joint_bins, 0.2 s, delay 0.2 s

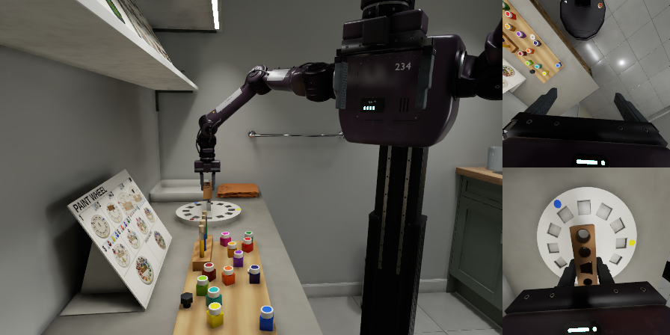R joints 63 109 -116 67 -43 26 12, 82 -741 132, 0 0 -100, -71 70 0, 35. L joints 141 16 -123 91 -75 48 157, 490 82 486, 0 0 -100, 0 100 0, 110. Torso joints 860. Base. Camera 999 236 470, -77 -61 -18, -63 78 1

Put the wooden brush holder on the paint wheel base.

128 127 127 127 129 129 128 0 128 128 128 128 128 128 128 255 128 128 128 128
